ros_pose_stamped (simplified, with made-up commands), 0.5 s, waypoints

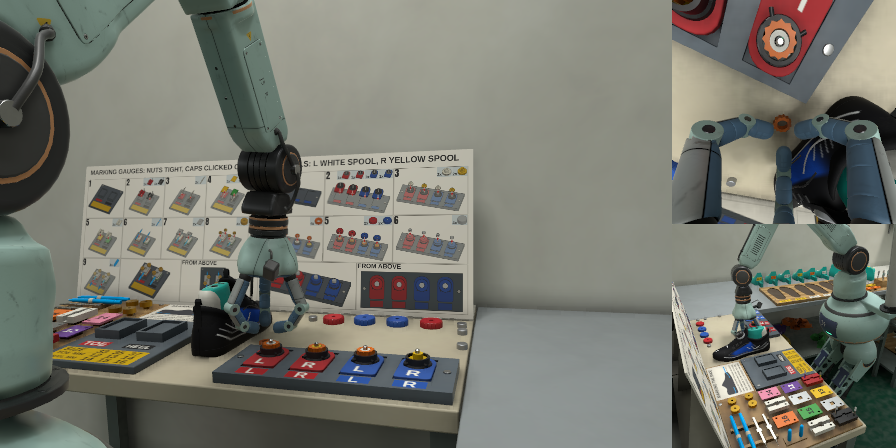R 460 18 25, 0 8 -100, 3 100 8, 26, tips 0 -21 132, 18 10 132, -19 10 132. Base. Camera -264 -337 265, 95 31 -10, 30 -95 -4
pose: {position: {x: 0.4598, y: 0.0182, z: 0.0249}, orientation: {x: 0.017, y: 0.999, z: 0.042, w: 0.001}}
gripper: {position: 0.0264}
thumb: {thumb_x: 0.0000, thumb_y: -0.0212, thumb_z: 0.1323}
index: {index_x: 0.0183, index_y: 0.0103, index_z: 0.1323}
middle: {middle_x: -0.0186, middle_y: 0.0105, middle_z: 0.1323}
base: {forward: 0.0000, left: 0.0000, turn_left: 0.000}

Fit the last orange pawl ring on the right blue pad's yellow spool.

pose: {position: {x: 0.4593, y: 0.0173, z: 0.0041}, orientation: {x: 0.016, y: 0.999, z: 0.042, w: 0.001}}
gripper: {position: 0.0265}
thumb: {thumb_x: 0.0000, thumb_y: -0.0213, thumb_z: 0.1323}
index: {index_x: 0.0186, index_y: 0.0099, index_z: 0.1322}
middle: {middle_x: -0.0188, middle_y: 0.0101, middle_z: 0.1323}
base: {forward: -0.0002, left: -0.0001, turn_left: 0.000}
